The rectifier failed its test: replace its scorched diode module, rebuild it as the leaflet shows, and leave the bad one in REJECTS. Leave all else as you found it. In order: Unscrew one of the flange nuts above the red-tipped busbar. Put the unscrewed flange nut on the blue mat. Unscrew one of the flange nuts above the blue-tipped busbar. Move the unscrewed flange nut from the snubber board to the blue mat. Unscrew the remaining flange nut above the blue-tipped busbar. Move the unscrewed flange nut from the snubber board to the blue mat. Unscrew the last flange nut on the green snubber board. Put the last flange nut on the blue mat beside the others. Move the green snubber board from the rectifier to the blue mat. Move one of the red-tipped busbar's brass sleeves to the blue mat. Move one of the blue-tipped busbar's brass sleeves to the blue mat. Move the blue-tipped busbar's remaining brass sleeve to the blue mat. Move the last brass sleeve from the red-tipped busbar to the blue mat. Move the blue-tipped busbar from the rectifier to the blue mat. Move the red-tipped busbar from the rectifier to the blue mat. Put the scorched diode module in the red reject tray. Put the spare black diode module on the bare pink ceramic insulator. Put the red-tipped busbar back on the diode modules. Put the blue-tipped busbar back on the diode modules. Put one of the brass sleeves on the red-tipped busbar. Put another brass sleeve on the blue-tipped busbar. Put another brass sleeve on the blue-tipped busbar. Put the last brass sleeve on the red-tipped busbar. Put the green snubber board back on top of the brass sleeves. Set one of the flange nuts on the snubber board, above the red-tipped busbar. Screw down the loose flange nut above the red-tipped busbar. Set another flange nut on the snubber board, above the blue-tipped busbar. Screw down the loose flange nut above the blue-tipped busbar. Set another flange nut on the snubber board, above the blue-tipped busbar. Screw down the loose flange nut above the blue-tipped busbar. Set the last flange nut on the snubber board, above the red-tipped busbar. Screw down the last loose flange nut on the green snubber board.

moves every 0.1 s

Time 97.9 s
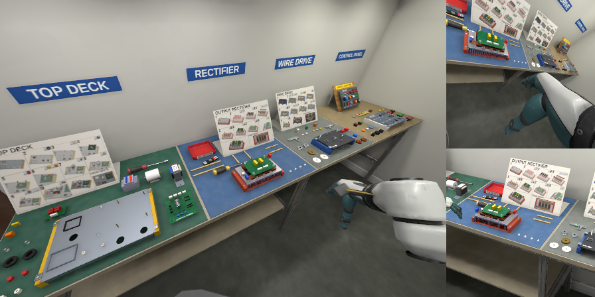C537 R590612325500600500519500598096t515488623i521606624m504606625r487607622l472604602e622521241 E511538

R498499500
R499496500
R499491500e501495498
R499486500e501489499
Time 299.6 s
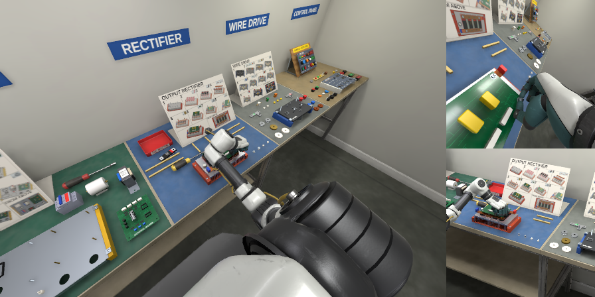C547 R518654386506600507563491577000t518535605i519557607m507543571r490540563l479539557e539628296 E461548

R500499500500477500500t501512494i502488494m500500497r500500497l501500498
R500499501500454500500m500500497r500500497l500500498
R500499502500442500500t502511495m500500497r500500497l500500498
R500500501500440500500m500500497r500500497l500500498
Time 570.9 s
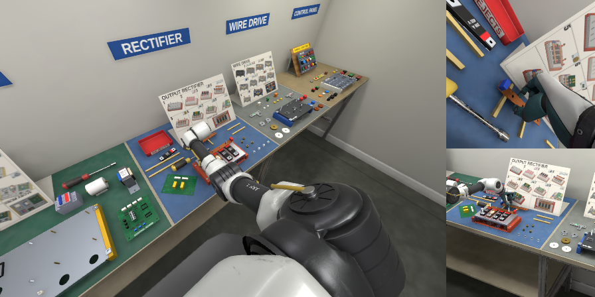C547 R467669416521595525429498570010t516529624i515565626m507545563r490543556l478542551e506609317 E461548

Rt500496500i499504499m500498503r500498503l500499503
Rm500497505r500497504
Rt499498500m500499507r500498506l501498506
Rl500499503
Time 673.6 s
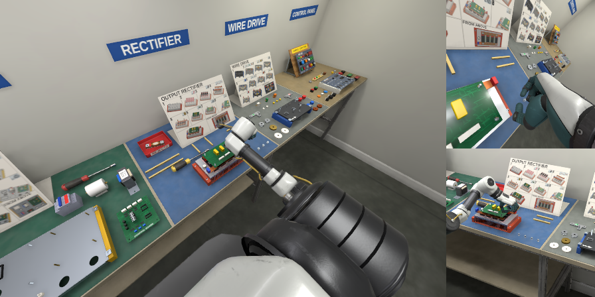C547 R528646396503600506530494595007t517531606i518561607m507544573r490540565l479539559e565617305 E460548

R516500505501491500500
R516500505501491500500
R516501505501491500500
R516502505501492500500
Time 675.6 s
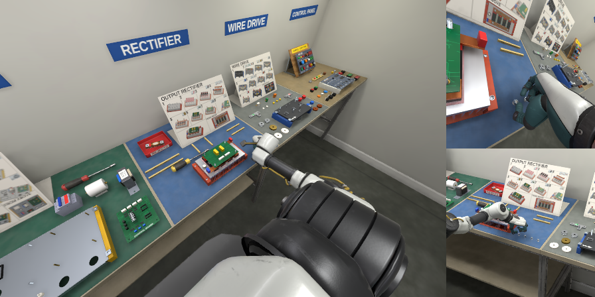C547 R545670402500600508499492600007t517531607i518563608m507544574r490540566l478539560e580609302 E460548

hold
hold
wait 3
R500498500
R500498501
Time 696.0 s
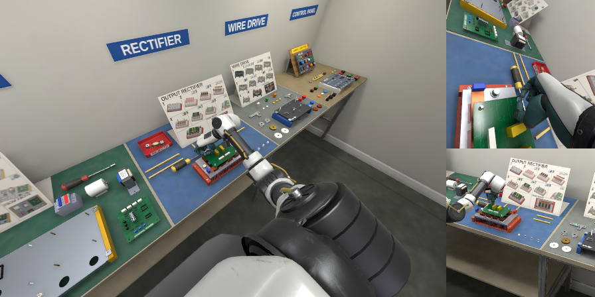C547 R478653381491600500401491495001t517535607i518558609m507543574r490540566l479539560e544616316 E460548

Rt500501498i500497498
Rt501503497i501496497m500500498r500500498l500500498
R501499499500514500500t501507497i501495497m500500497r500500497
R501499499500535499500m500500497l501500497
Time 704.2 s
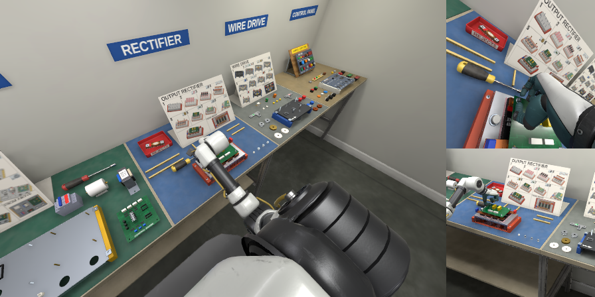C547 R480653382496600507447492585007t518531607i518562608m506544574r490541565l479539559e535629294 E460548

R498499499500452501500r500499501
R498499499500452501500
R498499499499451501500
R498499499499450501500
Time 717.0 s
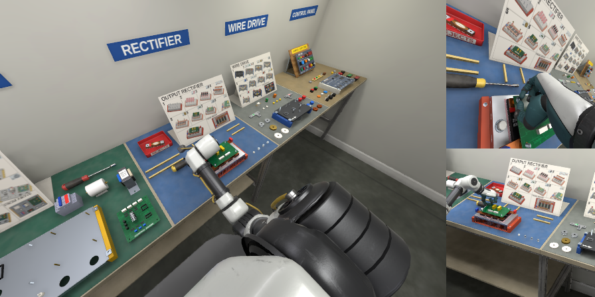C547 R481654382499600508497492600000t517535606i519556608m507544570r490540562l479540556e524631289 E460548

R499499497501555499500
R498498498501541499500
R497498499500520499500
hold
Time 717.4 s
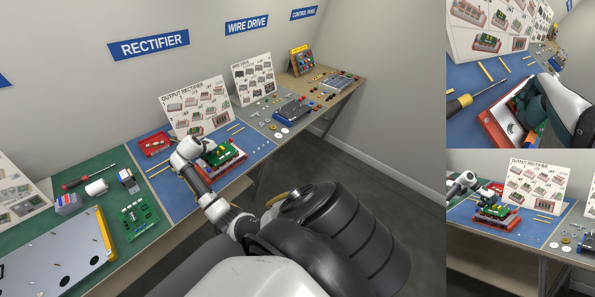C547 R481654381504600508543492590000t515535606i519555608m507544570r490540562l479540556e510627289 E460548

Rt503503499
hold
Rt501501500i500499500
Rt500499500i500501500
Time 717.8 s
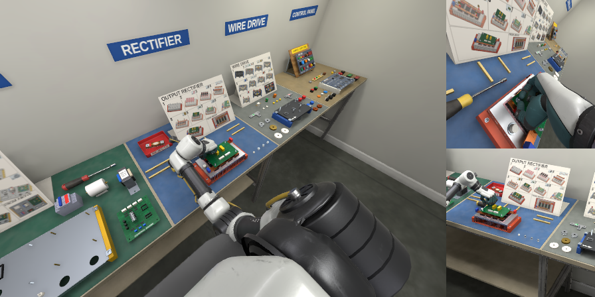C547 R481654381504600508543492590000t516535606i519555608m507544570r490540562l479540556e509627289 E460548

Rt500497501i500503500
Rt500495501i500505500
hold
Rt500498499
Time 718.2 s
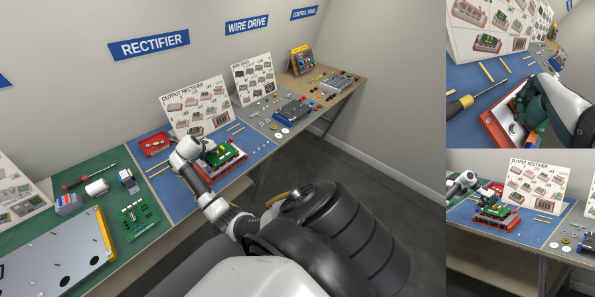C547 R481654381504600507543492590007t515530607i519560608m507544570r490540562l479540556e510627289 E460548

R500498499t501501499i499502499m500500502r500500502l500500502
R500498499500499500500t502501500i499502500m500500503
R500497500500483500500m500500503r500500502
R500496500500462500500r500500502l500500501
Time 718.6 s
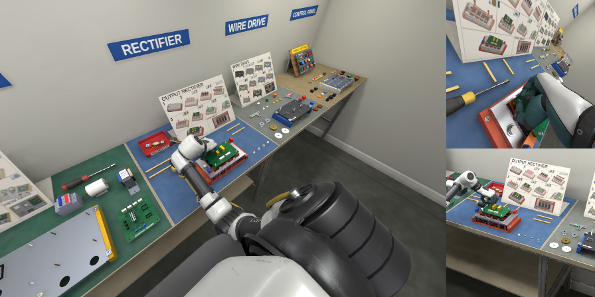C547 R481653381502600507527492596007t517531606i518562608m507543573r490540565l478540558e512628288 E460548

R501496500500449500500m500500501
R500497500501447501500
R499497500501448501500l501500501
R498498499500450501500
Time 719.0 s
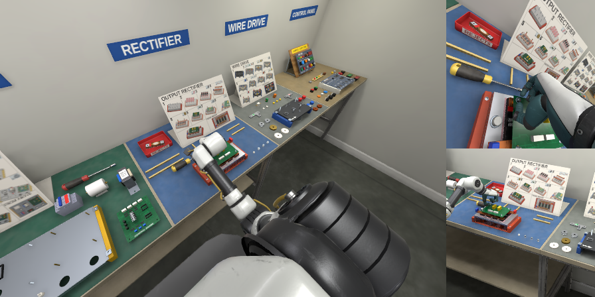C547 R480653382497600508456492589007t517531606i518562608m507543573r490540566l479539559e530630291 E460548

R497498500500451501500m500500501
R498498499500451501500
R498498499500452501500
R498499499499451501500
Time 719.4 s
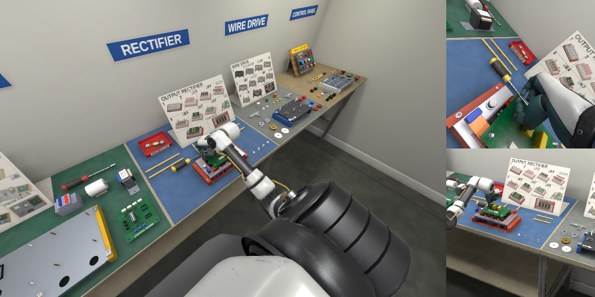C547 R479653382493600504409492540007t517531606i518562608m507543574r490540566l479540559e546624304 E460548

R498500499499449501500
R498498499499459502500
R498497499500478502500
hold
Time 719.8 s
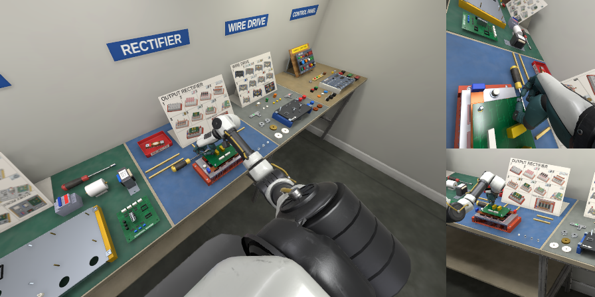C547 R478653381491600500401491495006t518532606i518562608m507543574r490540566l479540559e544616316 E460548

hold
hold
hold
Rt500504500i501495500
hold
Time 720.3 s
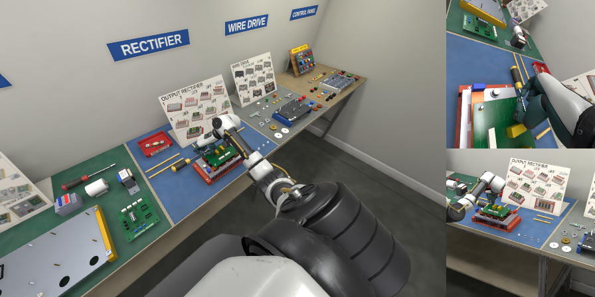C547 R479653381491600500401491495005t518533606i518561608m507543574r490540566l479540559e544616316 E460548

Ri501495500
Rt500498500i501495500
Rt500501498i500496497m500500499r500500499
Rt501506496i501492495m500500497r500500497l500500497
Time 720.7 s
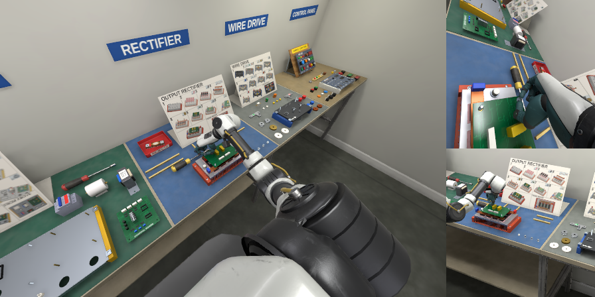C547 R478653381491600500401491495002t518534606i519557609m507543574r490540566l479540559e544616316 E460548

R501499499500503499500t501511494i502490493
R501499499500522499500t501507497i502493496m500500497r500500497
R502499499500542499500i501494496m500500497r500500497l501500498
R502499498500549500500t500507496i500493495m500500497l501501498
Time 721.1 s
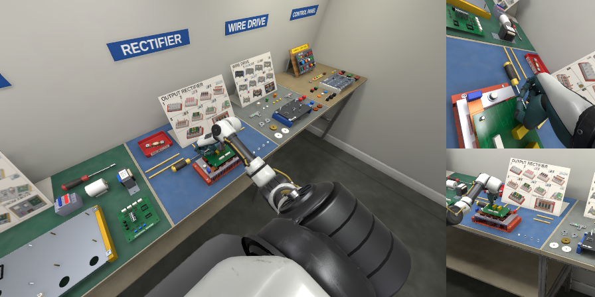C547 R479653382492600502403492525001t518534606i520558608m507543570r490540562l479540556e547620310 E460548

R501499498501549500500t501508496i501491495m500500497r500500497l501501498
R500499498501548500500t501509495i502490494m500500497l500500498
R500499498501548500500t501511494i502489493m500500497r500501497l500500498
R500499498500549500500t501510495m500500497l500500498
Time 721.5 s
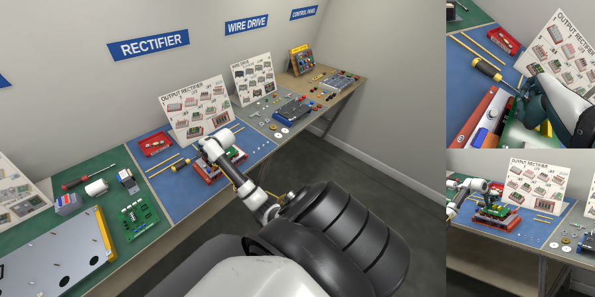C547 R480654382495600506442492581000t517535605i520557608m507544566r490540559l479540553e538629295 E460548

R500498498500550499500t501507497i500492495r500501498l500501498
R500498498500551499500t501503498i500495497m500501499r500501499l500501499
R500498498501554499500t501501499i500497498m500501501r500501501l500500501
R499498498501554499500t501501500i500498499m500500503r500500502l500499502
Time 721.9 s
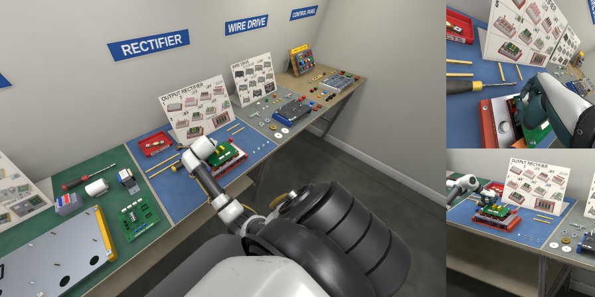C547 R481654381500600508511492599000t517535605i519556607m507544564r490542557l478541552e518630287 E460548

R498498499501537499500m500500504r500500503l500499503
R498498500501515499500t501502499
Rt502504499i501496499r500500502
Rt502505498
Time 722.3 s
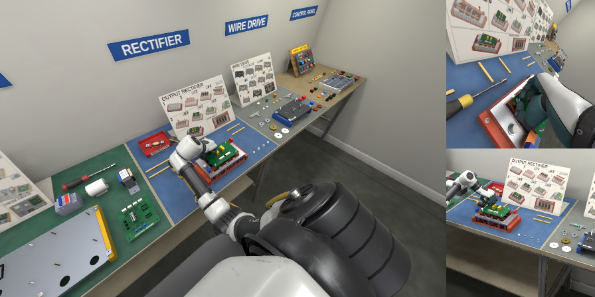C547 R481653381504600508543491590001t517534606i519556607m507544568r490542561l478540555e510627289 E460548

Rt502504498
Rt501502499i500499499r500500499
Rt500499500i500501500
Rt500497500i499504500
Rt500496501i499505500
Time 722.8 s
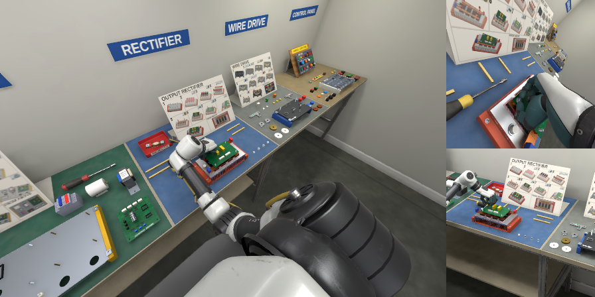C547 R481653381504600508542491590004t516532606i519558608m507544568r490541560l478540555e510627289 E460548

hold
Rt500498500
Rt500501499i500502500m500500501r500500501l500500501
R500498498500498500500i500501500r500500502
R500497499499480500500t501501500i500501500m500499503l501499502
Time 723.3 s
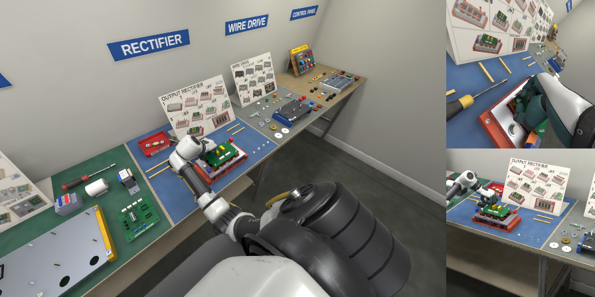C547 R481654381504600508541491591007t516531606i518562608m507544569r490541561l478540556e510627288 E460548

R500496500499458500500m500499504r500500502l501499503
R500496500500447500500r500500502
R500497500501447501500m499500502
R499497500500449501500m499500502r499500502l500500501
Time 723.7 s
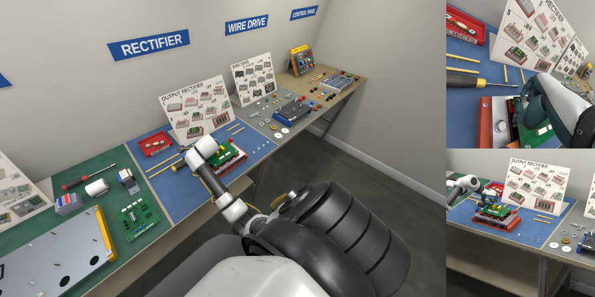C547 R480653382499600508477492597007t517531607i518562608m507543573r490541564l479539558e526631289 E460548

R498497500500450501500l500500501
R497498500500451501500r500499501
R498499499499452501500r500499501
R498499499499452501500
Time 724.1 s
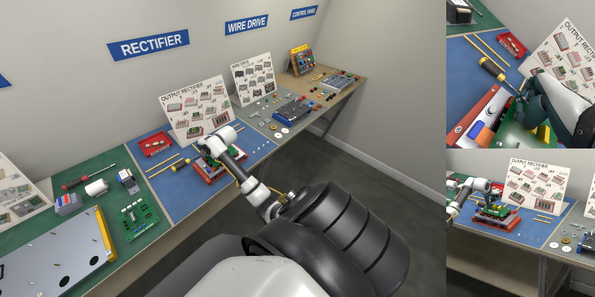C547 R479653382494600505420492559007t517531607i518562608m506543574r490541565l479539559e544625301 E460548

R498499499499451501500
R498499499499450501500
R498498499500462502500
R499497499500482502500
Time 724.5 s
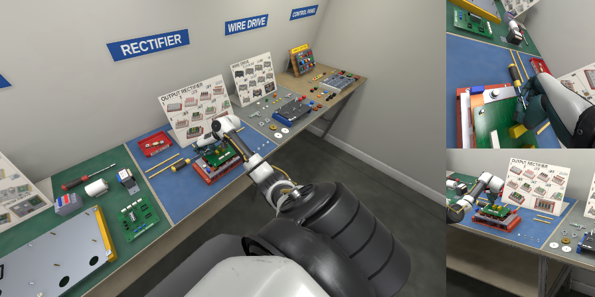C547 R478653381492600500400492499006t518532606i518562608m506543574r490540566l479539559e544617315 E460548

hold
hold
Rt499502500i500498500
R500499499t499504500i500495500
